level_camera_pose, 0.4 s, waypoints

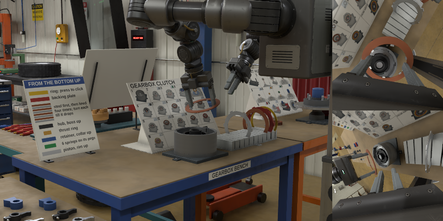R 254 210 1872, -48 74 -47, 54 67 51, 22. L 137 252 1761, 24 95 19, 86 -12 -49, 85. Camera 1268, 0 16 99, 100 0 0
R564552718452574453554567551022 L534563690524595519586488451085

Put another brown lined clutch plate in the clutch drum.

R570557724472592472566540564022 L530567686507600504575498434110
